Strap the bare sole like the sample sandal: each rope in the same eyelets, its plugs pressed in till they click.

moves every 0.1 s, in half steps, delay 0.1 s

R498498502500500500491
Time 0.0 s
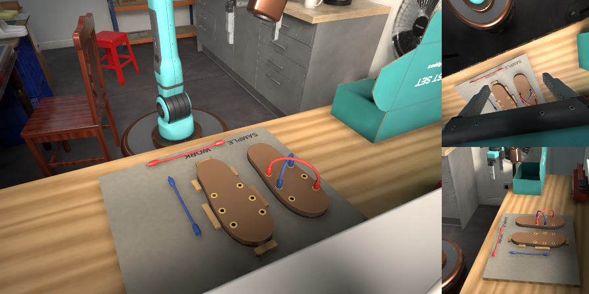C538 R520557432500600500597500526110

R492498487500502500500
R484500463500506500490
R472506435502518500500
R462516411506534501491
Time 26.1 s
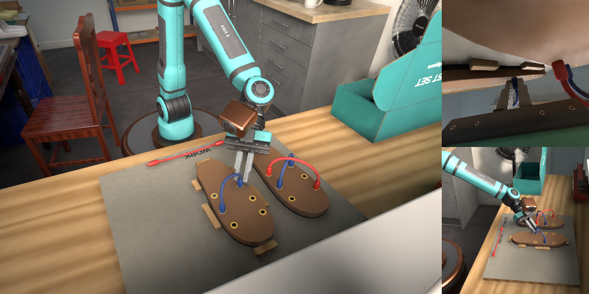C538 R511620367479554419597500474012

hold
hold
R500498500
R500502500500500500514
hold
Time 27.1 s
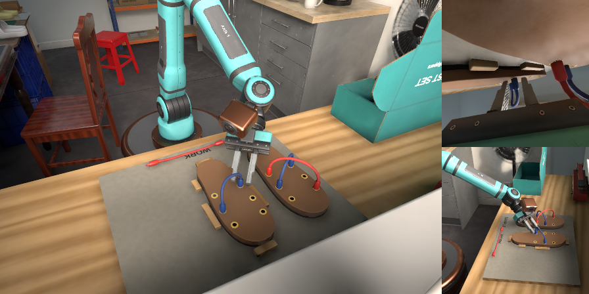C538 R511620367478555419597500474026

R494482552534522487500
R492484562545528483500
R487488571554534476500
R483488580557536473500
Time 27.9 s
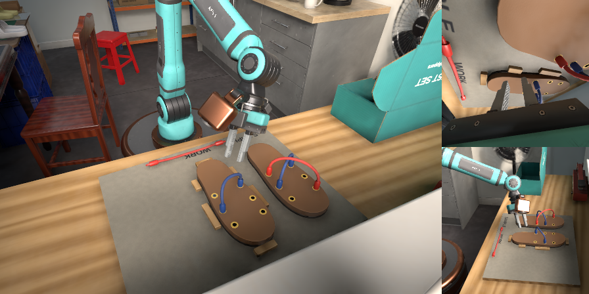C538 R507617389477591466582499443026

R469498590552540454500
R470500586550540451500
R471502578547540449500
R474506571543540448500
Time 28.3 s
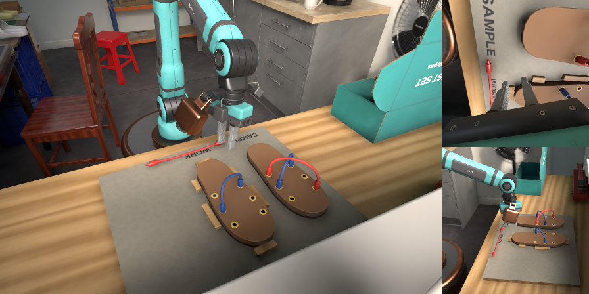C538 R503617401495600493569499428026

R479506557536536451500
R483508546531532456500
R487510532524526463500
R490512525519520473500
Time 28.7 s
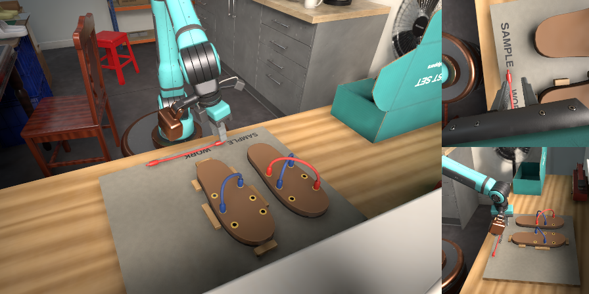C538 R499618412526595515551500414026

R494510515511512482500
hold
hold
hold
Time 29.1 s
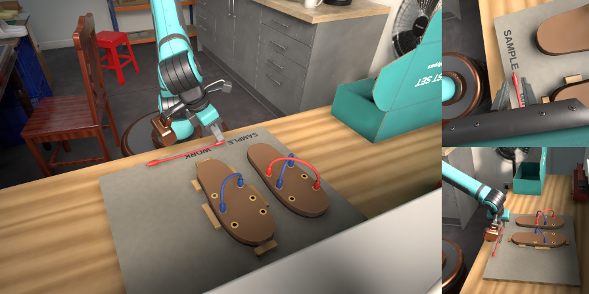C538 R498620414537591519545500411026

hold
hold
hold
R502498502
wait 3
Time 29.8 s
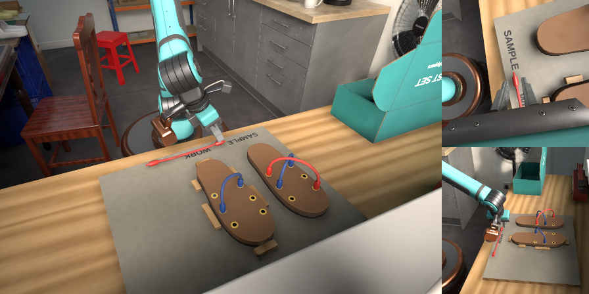C538 R498620414537591519545500411026

hold
R499508504498500502500
R499518506498502502500
R499526506
R499528504
R500524502
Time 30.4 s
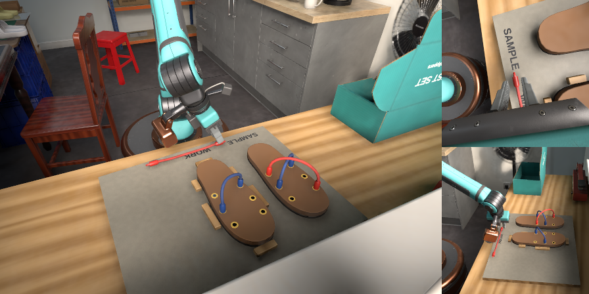C538 R498623415536591518544500410026

R500518502
R500510502
R500504502498500500474
R500502502
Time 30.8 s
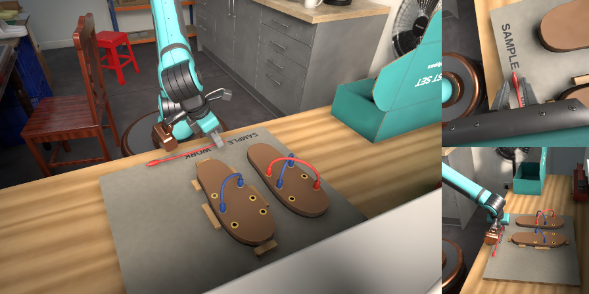C538 R498626415536591518544500410025

hold
hold
R500496502
R496480499
R492460499500500502500
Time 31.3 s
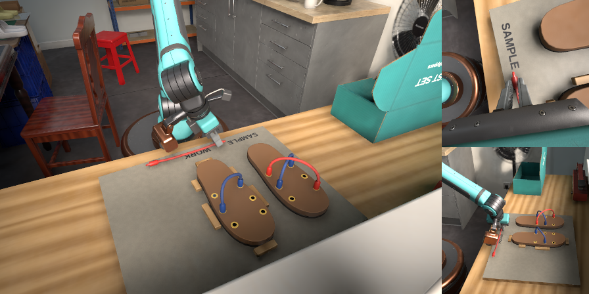C538 R498626415536592517544499410012

R489436494
R487420492499500506500
R486406488494502515500
R486396484487504530500
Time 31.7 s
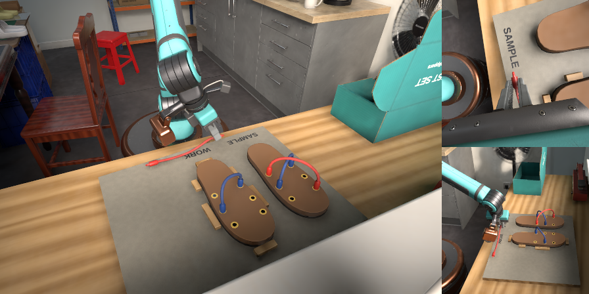C538 R496617413535592517544500410012

R489394478479508545500
R493396470475514557500
R496404461473518565500
R499408453473520569500
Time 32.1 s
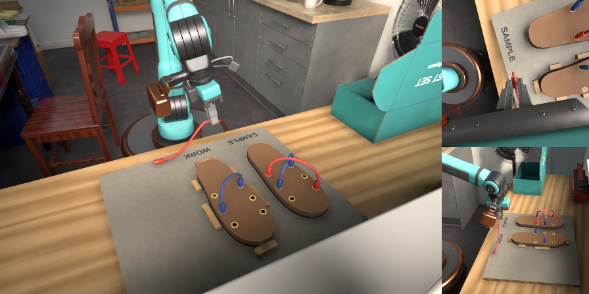C538 R494600410511599505539500408012

R505418446474520571500
R508424440476520571500
R511436433478520571500
R513444431480520572500
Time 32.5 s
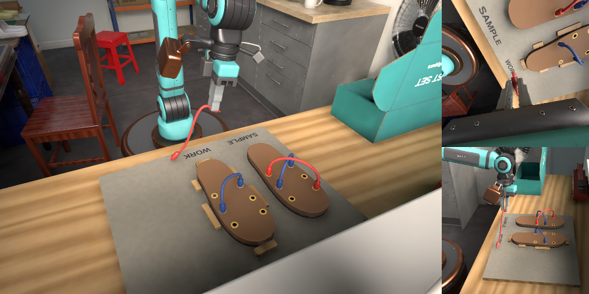C538 R495588402477597493530500405012

R515456432484518572500
R514466435487518569500
R513476441490518563500
R510484451491516557500
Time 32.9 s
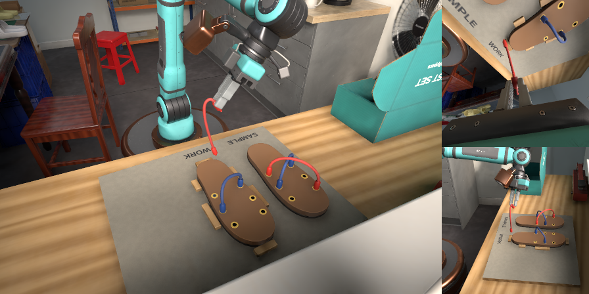C538 R498580390437577488518500402012

R508490461494514550500
R505496470495510542500
R503500478499508534500
R501504482498508526500
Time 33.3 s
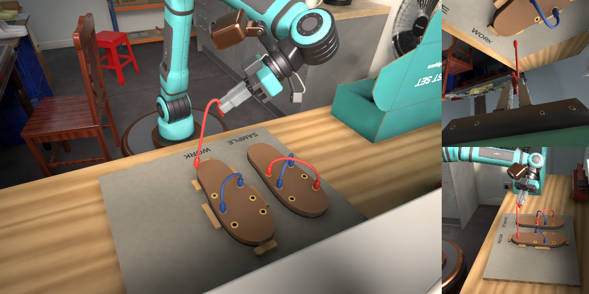C538 R500578383418557490511499401012

hold
hold
R498498500500500502500
hold
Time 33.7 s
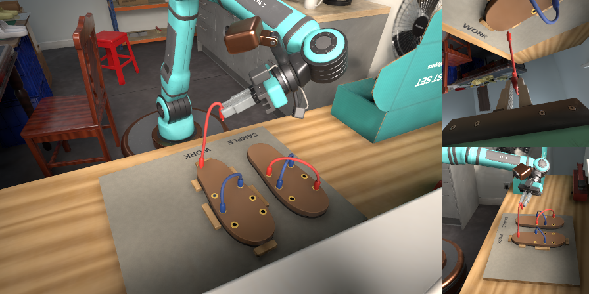C538 R500579381413549493508499400012

hold
hold
hold
hold
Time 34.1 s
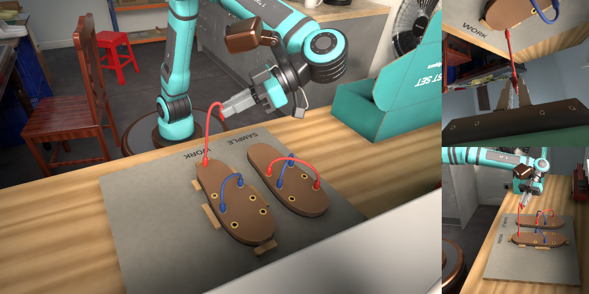C538 R500579381413549492508499400012

R494498501
hold
hold
hold
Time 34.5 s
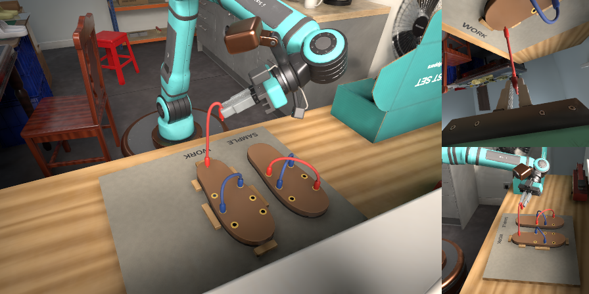C538 R500579381413549492508499400012

hold
hold
hold
R507506497
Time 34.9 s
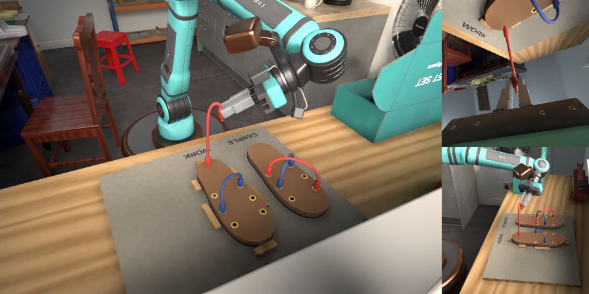C538 R500579381413549492508499400012

R514518488
R524530478
R529538468
R533546459
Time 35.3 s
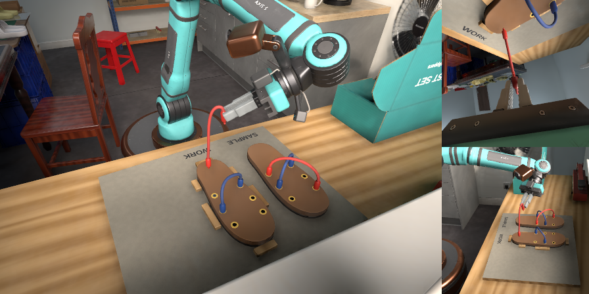C538 R502581379413549492508499400012

R534550451500500498500
R535556445
R534556441
R534558439500500498500
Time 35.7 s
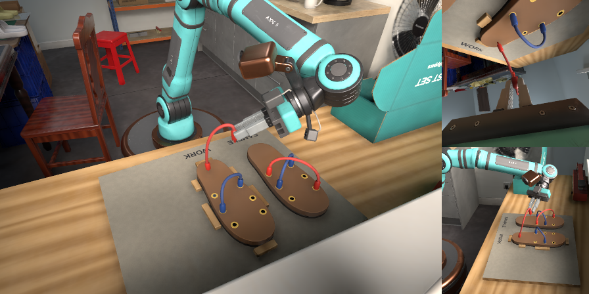C538 R508590371413549493508500400012

R533558436
R533558436500500498500
R533558436500500498500
R530558440
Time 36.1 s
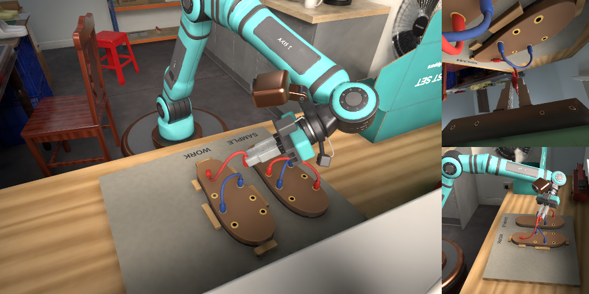C538 R514600360414550493508500400012

R527556444500500498500
R524550451
R520544461
R515538470
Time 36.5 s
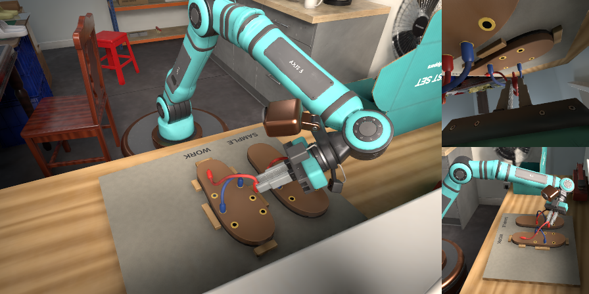C538 R519610351414551493508500400012

R511530480500498498500
R506518487
hold
hold
